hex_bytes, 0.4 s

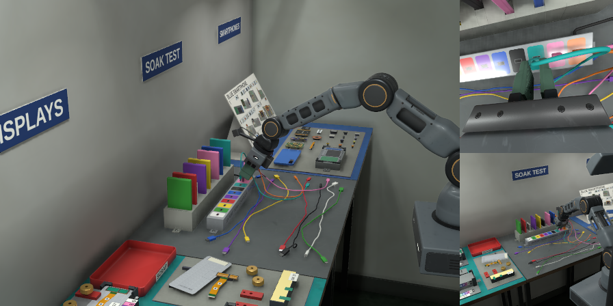R 54 718 1811, -48 87 15, 30 0 95, 13. Base. Camera 802, 0 34 94, 100 0 0

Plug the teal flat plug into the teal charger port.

7E980982B800800800FF3800800800
